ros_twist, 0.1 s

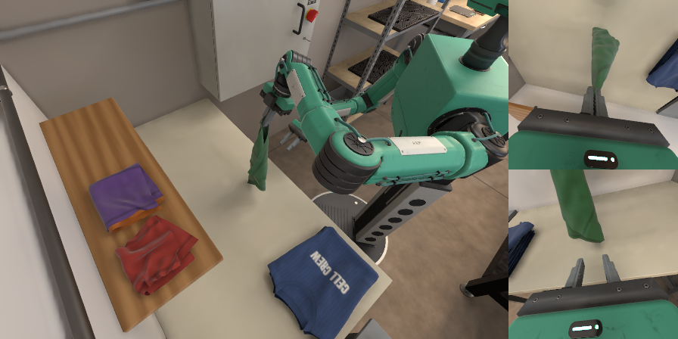R 513 -26 937, 57 68 -46, 77 -64 1, 36. L 610 130 1202, 32 21 -93, -74 67 -10, 2. Base. Camera 553 746 1776, 7 -58 -81, -98 -20 5

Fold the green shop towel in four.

right_twist: {linear: {x: 0.000, y: 0.000, z: 0.000}, angular: {x: 0.00, y: 0.00, z: 0.00}}
right_gripper: {position: 0.036}
left_twist: {linear: {x: 0.005, y: 0.003, z: 0.023}, angular: {x: 0.53, y: -0.24, z: 0.07}}
left_gripper: {position: 0.000}
cmd_vel: {linear: {x: 0.000, y: 0.000}, angular: {z: 0.00}}
